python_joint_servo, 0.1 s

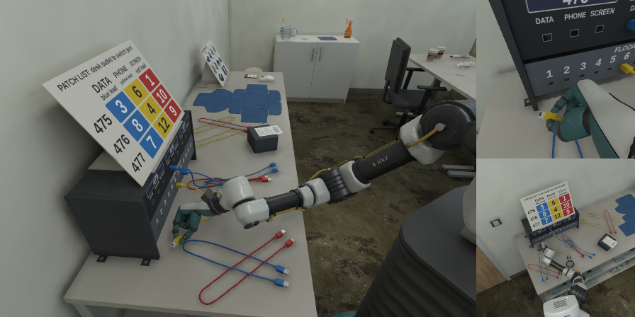R joints 11 32 88 6 -52 88, 558 -484 54, 60 24 -77, 38 -92 1, 1, tips 16 36 124, 16 60 125, 6 44 69, -10 40 61, -21 40 55. Torso joints 376. Base. Camera 647 26 683, -39 -71 -58, -87 48 0
arm.servo_j([0.194, 0.567, 1.543, 0.097, -0.909, 1.530])
arm.gripper.move(0.001)
arm.move_thumb(0.016, 0.036, 0.124)
arm.move_index(0.016, 0.060, 0.125)
arm.move_middle(0.006, 0.044, 0.069)
arm.move_ring(-0.010, 0.040, 0.061)
arm.move_little(-0.021, 0.040, 0.055)
torso.move(0.376)
base.move(0.000, 0.000, 0.000)

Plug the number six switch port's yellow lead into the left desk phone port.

arm.servo_j([0.227, 0.558, 1.618, -0.006, -1.091, 1.662])
arm.gripper.move(0.000)
arm.move_thumb(0.017, 0.047, 0.120)
arm.move_index(0.018, 0.048, 0.121)
arm.move_middle(0.006, 0.044, 0.066)
arm.move_ring(-0.010, 0.040, 0.058)
arm.move_little(-0.021, 0.040, 0.053)
